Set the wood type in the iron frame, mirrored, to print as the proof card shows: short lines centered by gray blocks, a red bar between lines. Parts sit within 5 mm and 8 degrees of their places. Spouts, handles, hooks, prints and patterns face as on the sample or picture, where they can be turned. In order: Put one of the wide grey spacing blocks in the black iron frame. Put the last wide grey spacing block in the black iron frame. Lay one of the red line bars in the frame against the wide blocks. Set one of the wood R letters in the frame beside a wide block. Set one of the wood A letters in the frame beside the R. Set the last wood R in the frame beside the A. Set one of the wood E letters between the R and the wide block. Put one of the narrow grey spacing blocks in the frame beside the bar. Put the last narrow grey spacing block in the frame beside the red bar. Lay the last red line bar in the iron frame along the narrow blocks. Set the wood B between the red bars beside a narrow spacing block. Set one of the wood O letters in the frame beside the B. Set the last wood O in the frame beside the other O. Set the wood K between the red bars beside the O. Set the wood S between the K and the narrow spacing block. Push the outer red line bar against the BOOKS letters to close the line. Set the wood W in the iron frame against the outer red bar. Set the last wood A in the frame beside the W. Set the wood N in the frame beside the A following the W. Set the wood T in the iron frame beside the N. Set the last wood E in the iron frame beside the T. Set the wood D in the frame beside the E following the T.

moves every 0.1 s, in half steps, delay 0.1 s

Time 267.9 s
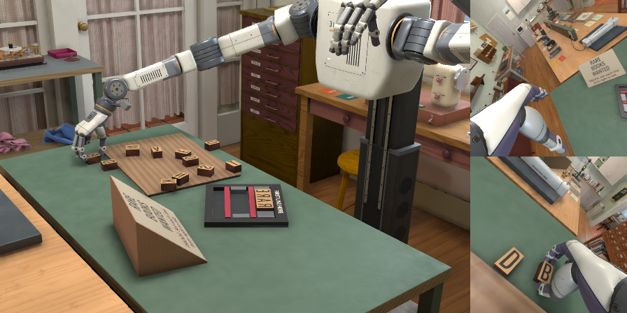C522 R388680699500600500422500438042t515517624i524573625m507574626r490540566l479539559e478608745 L562561556500600500579500561096t515512623i521394624m504394625r487393622l472396602e649561562

R500472500t500508499i499498499m500498499l500500497e497482519
R500456500t500506499i499497500r500500497e497474527
R500450500m500497499r500500497l501500498e497470527
R500464500l500501498
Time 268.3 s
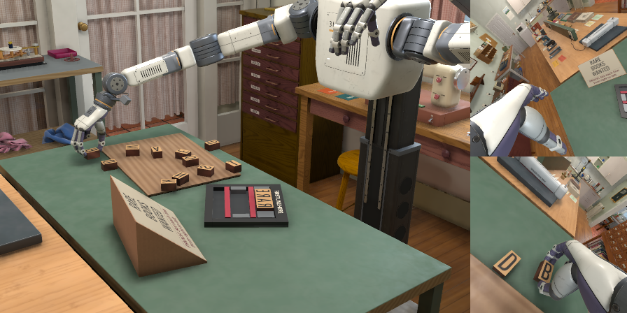C522 R388674699500600500422500438040t515519624i523575625m507575625r490540562l479539556e478605747 L562561556500600500579500561096t515512623i521394624m504394625r487393622l472396602e649561562

hold
R500498500t501505500r500501498l500501498
hold
hold
